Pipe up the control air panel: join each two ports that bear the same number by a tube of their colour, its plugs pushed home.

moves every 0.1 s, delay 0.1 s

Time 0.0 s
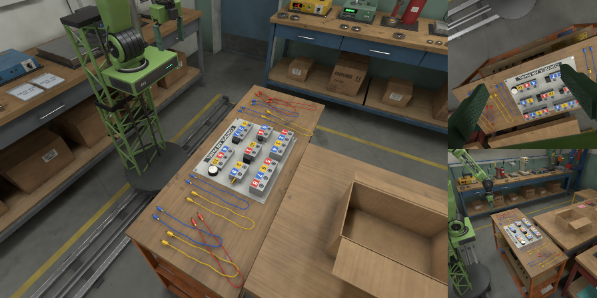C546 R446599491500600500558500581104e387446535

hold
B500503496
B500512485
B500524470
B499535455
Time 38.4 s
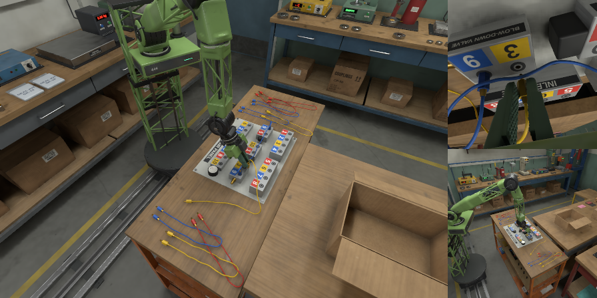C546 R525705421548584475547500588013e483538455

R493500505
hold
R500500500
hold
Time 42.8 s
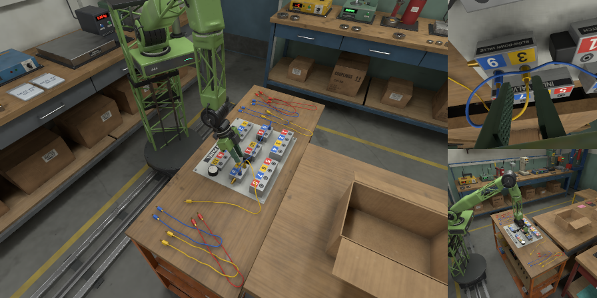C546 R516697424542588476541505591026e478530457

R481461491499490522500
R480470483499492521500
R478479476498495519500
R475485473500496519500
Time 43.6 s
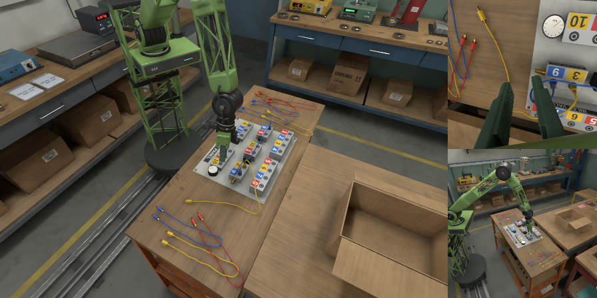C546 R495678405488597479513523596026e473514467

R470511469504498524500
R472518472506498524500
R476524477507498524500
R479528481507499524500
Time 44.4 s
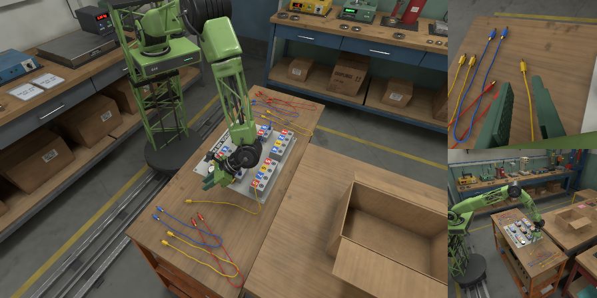C546 R476695386428569493497507600026e485553448

R492532494505500515500
R495527496503500509500
R497514498
R499504499
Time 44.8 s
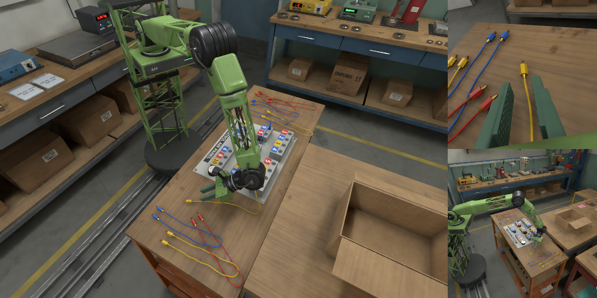C546 R473707383416555497497500600026e490577442

hold
hold
hold
R490501501500501500500
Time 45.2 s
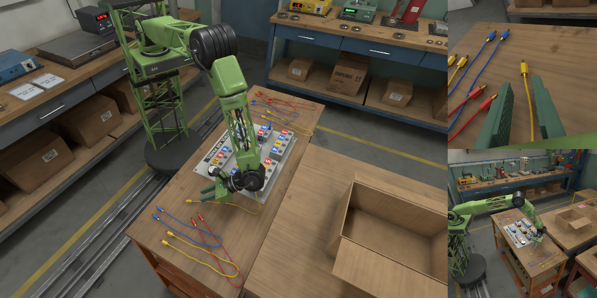C546 R472708383416554497496500600026e490578441

R479503501500502500500
R474506500500502499500
R475508500500502499500
R480512500500502500500
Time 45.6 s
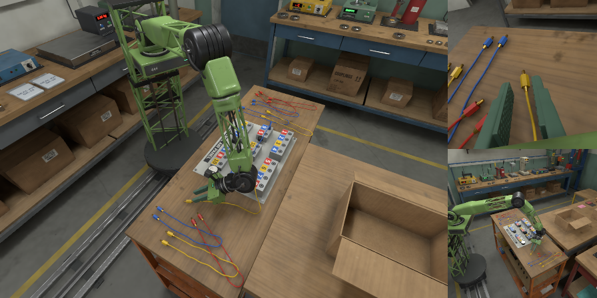C546 R464709383417555499499500600026e486578439

R486515500500502500500
R493515500
R496512500
R499507500
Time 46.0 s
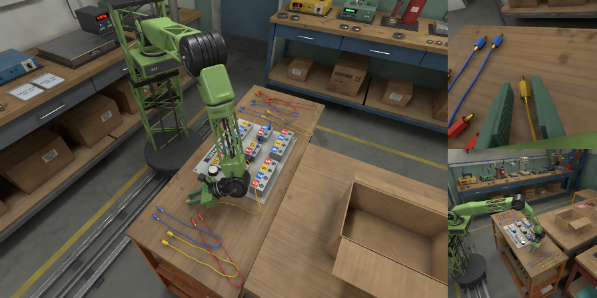C546 R459715383417555501501500600026e482582436

hold
hold
R500500500500500500474
hold
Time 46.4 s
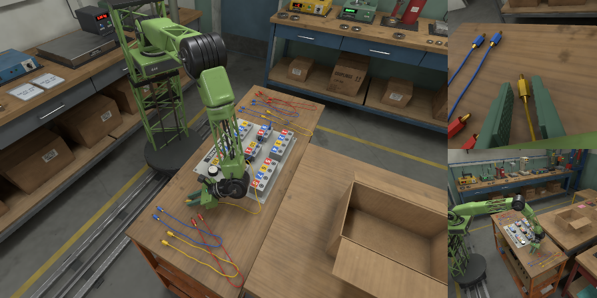C546 R458717383417555501501500600026e482583436

hold
hold
hold
hold
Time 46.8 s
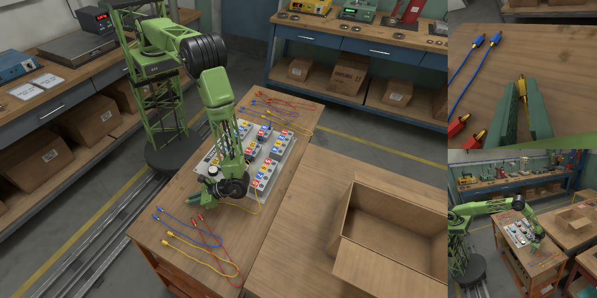C546 R458717383417555501501500600013e482583435

hold
hold
R501484501500500499500
R503467502499500498500
R508457503495501492500
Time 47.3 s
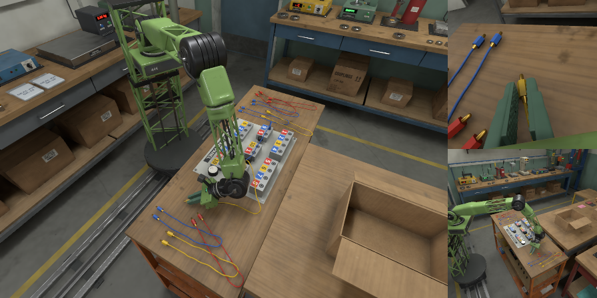C546 R459715383417555501501500600013e482581436

R512458505492501486500
R519457509491500482500
R527458514491500480500
R538467519491499480500
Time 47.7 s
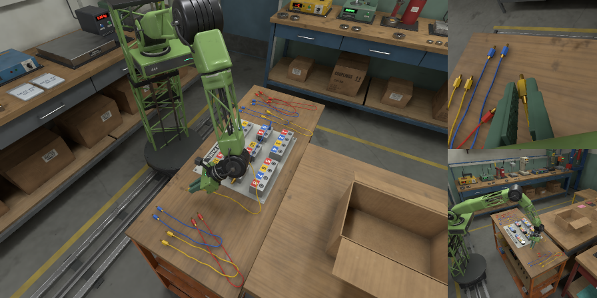C546 R464696386428569495502510599013e479555443

R545477525492499481500
R551486529494498481500
R553491530495498480500
R553495532496499480500
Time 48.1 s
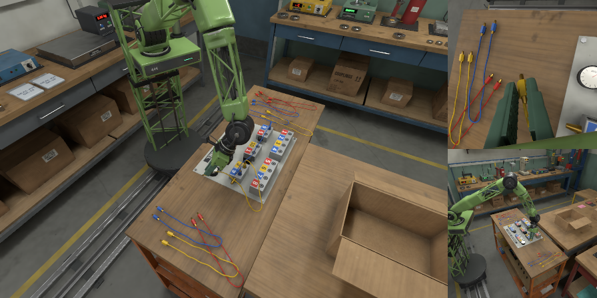C546 R482685396451586484505520598013e481532457

R554497532496499480500
R554499532497500480500
R554499533498500480500
R554500532498500480500
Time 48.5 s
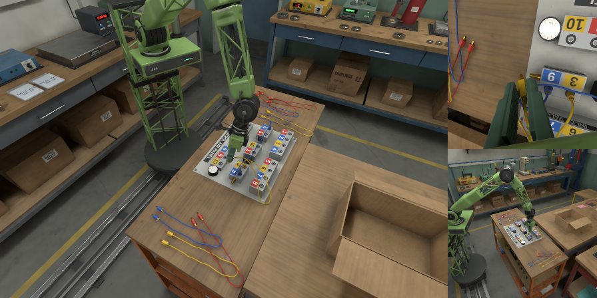C546 R505683411478595479510524597013e486521469

R555501533499500480500
R555502533500501480500
R554503532500501480500
R548504529501501482500
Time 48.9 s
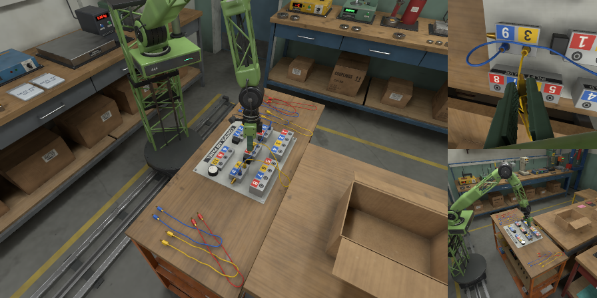C546 R529683426506597477518522596013e492517478

R540504526501501485500
R535505524502501486500
R539508525503501485500
R546511529503501484500
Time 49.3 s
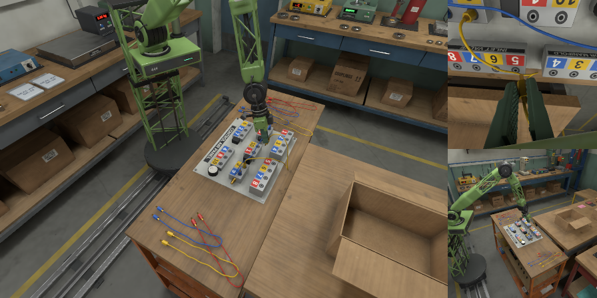C546 R547684438528593478524515596013e498518483

R547517531503501484500
R542523528504502485500
R531527520504501489500
R518528511
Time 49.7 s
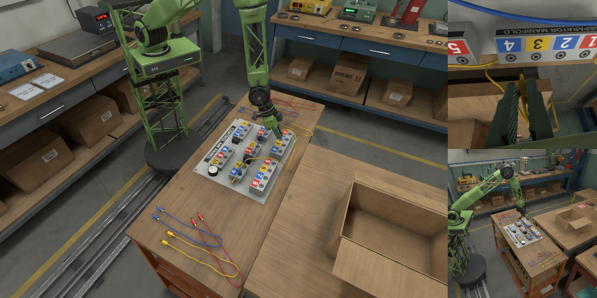C546 R566690451548586482529504596013e508526486

R508521505
hold
R500503500
hold
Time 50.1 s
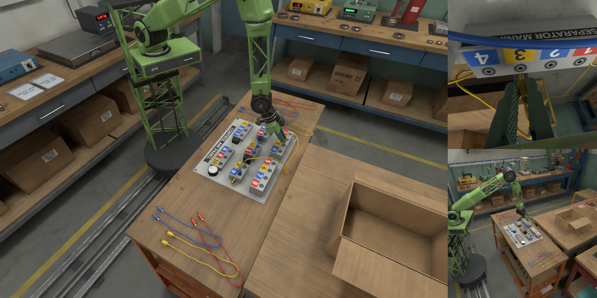C546 R571698454552584484529501596013e514534485

hold
hold
R500503500
R500507500
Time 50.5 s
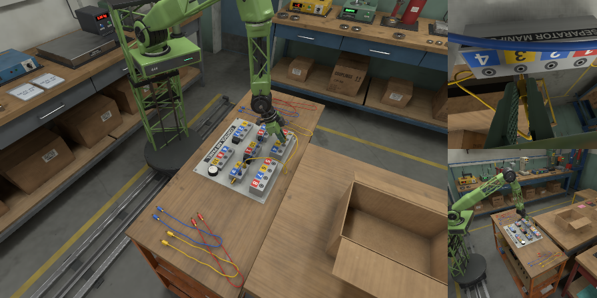C546 R571699454552584484529501596013e514534485

R500508500
R500508500
R501510500
R501512500499501500500
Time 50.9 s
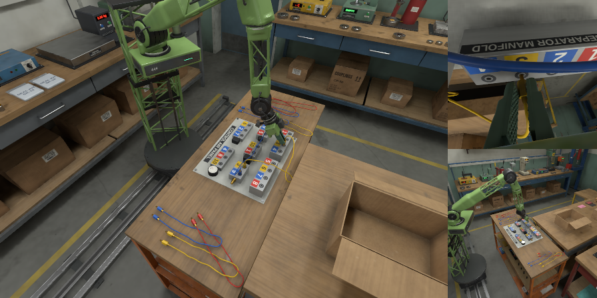C546 R571702454552584484529501596013e515537484

R501514500
R501516500
R501514500
R500511500
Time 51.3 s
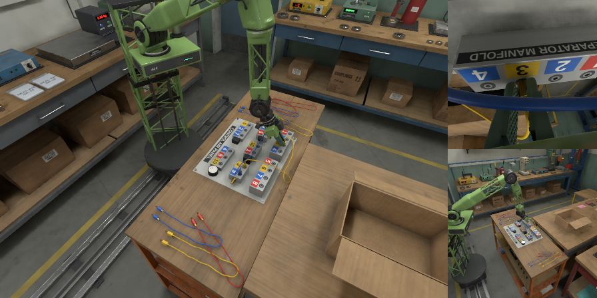C546 R571704454553583482529502596013e517540483

R500505500
R500498500
R500497500
hold
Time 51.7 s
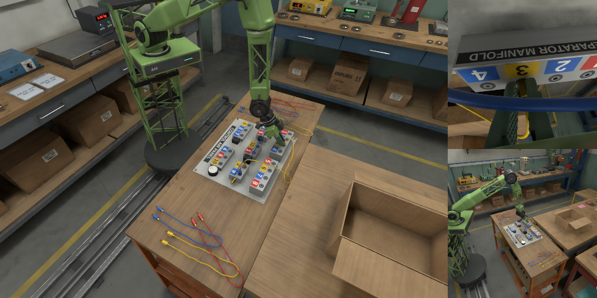C546 R571704454552584483529501596013e516539483

hold
hold
R500500500500500500500
hold
hold
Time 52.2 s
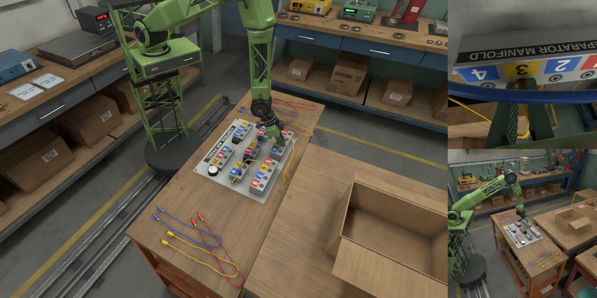C546 R571704454551584483529501596013e516539483

hold
R500500500500500500513
hold
hold
hold
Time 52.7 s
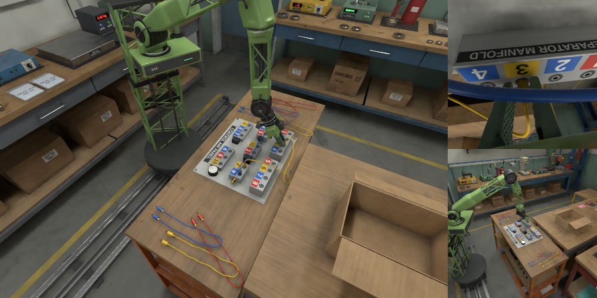C546 R571704454551584483529501596026e516539484

R497495501
R489483502
R480470500499499503500
R471462494498499509500
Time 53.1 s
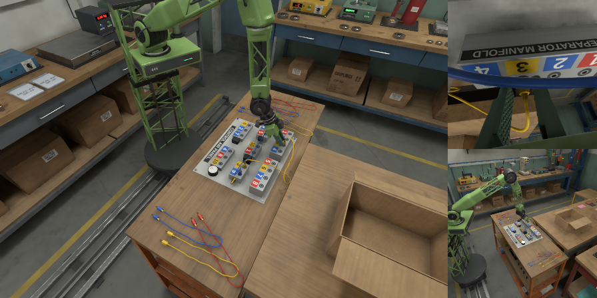C546 R569701454551584483529501596026e515536484

R464461485497499514500
R457465475497500517500
R452473466498501518500
R448482460499502519500
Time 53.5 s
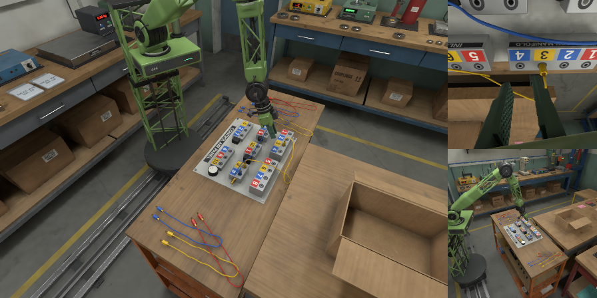C546 R554685448536591480527511596026e503518487

R446489458500503520500
R445493458502504520500
R446495457503504520500
R445497458503504519500
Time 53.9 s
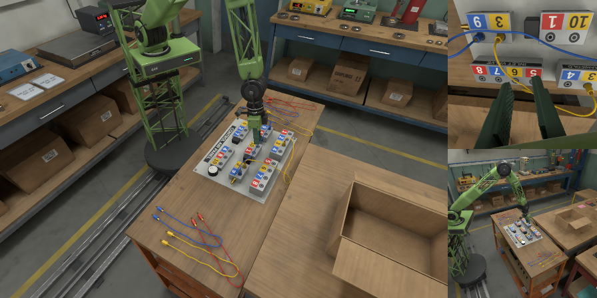C546 R532679430509597479527518595026e492514481

R445498458504504519500
R444498459505505519500
R444499459506505519500
R445500460506505518500
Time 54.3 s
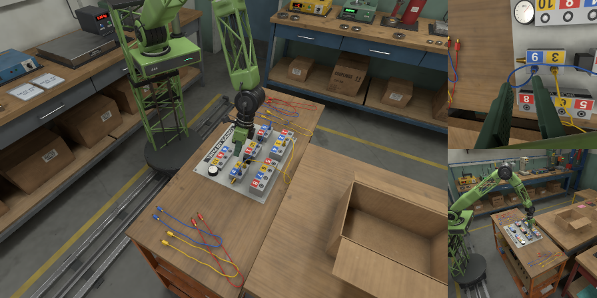C546 R508678412481597485527520594026e484518470

R446502460507506518500
R446504461508507517500
R446507461509507517500
R447509462510507516500
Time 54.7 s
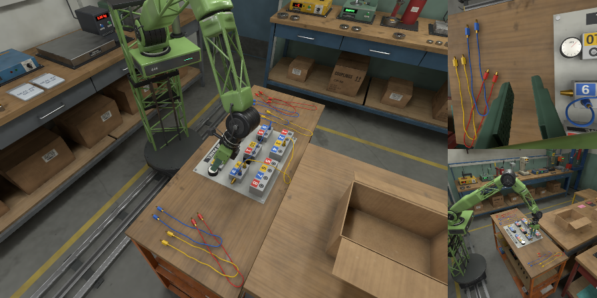C546 R485678394456590498531517594026e476530456

R449513463510508515500
R450518465511509514500
R453522467511508513500
R458526470511508512500
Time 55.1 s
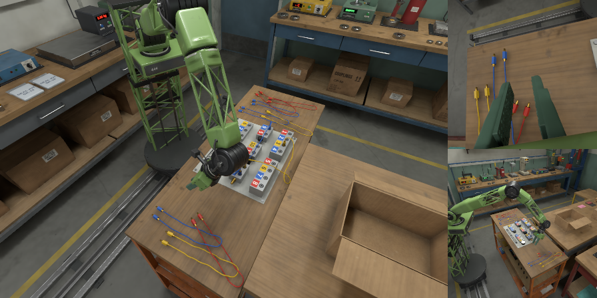C546 R463683378439577517539511592026e468551440

R462528473511508511500
R467532477510507510500
R472534480509507508500
R478533484507506506500
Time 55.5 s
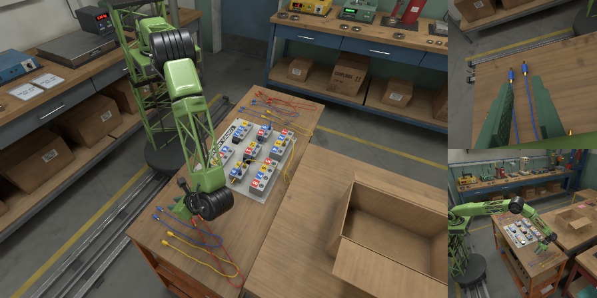C546 R447695366431562536548503587026e460580426

R481533486505504504500
R488523491
R495511496
R499501500500500501500
